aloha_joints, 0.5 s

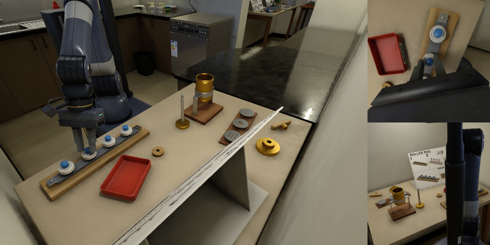R joints 41 8 111 -7 44 -159, 326 -255 69, 17 -26 -95, -84 -54 -1, 28. Torso joints 380. Base. Camera 816 -394 482, -50 61 -61, 78 63 -1
[0.714, 0.139, 1.935, -0.122, 0.765, -2.774, 0.25, 0.380, 0.000, 0.000, 0.000]

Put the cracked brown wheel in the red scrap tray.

[0.673, 0.078, 1.884, -0.110, 0.867, -2.803, 0.32, 0.380, 0.000, 0.000, 0.000]
